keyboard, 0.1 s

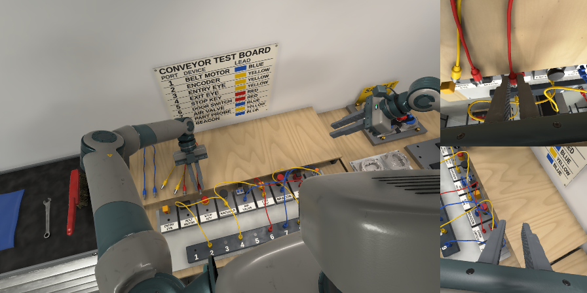R 355 674 491, -54 82 20, 34 -1 94, 30. L -146 899 392, 16 77 -62, 97 0 25, 14. Base. Camera 1861, -5 84 54, 100 6 0

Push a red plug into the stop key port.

L> x14
